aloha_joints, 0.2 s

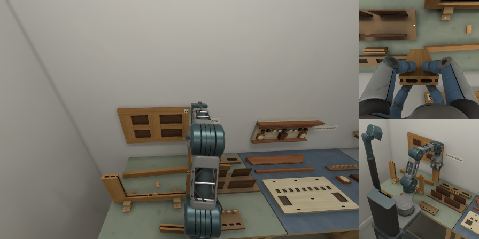R joints -27 34 14 92 -1 75 -51, 585 34 244, -1 0 -100, 71 71 0, 28, tips 0 -20 155, 21 0 156, 0 26 156, -27 0 156. Torso joints 589. Base. Camera 30 159 785, 85 -5 -52, -5 -100 0
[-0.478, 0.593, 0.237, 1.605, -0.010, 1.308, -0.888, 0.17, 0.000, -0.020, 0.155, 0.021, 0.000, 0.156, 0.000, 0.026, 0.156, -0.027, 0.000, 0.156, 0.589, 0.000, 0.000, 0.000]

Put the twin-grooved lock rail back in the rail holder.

[-0.386, 0.560, 0.342, 1.489, -0.006, 1.313, -0.950, 0.08, 0.000, 0.013, 0.131, -0.028, 0.000, 0.110, 0.000, -0.025, 0.111, 0.024, 0.000, 0.112, 0.589, 0.000, 0.000, 0.000]
